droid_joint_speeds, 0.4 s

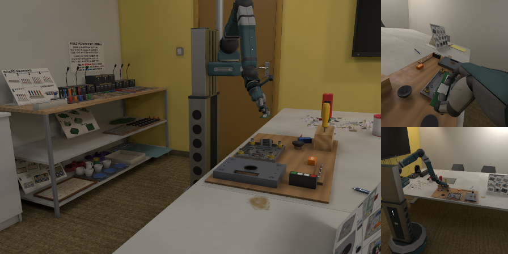R joints 60 53 110 -31 38, 391 -499 150, 46 -6 -89, 2 -100 8, 13, tips 17 27 107, 17 66 108, 6 45 63. Torso joints 737. Base. Camera 648 -1906 416, -40 89 -22, 91 40 -1

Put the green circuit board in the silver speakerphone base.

[-0.01, 0.00, 0.00, 0.00, 0.00, 1.00, 0.000, 0.000, 0.000, 0.000, 0.000, 0.000, 0.000, 0.000, 0.000, 0.000, 0.008, 0.000, -0.153]
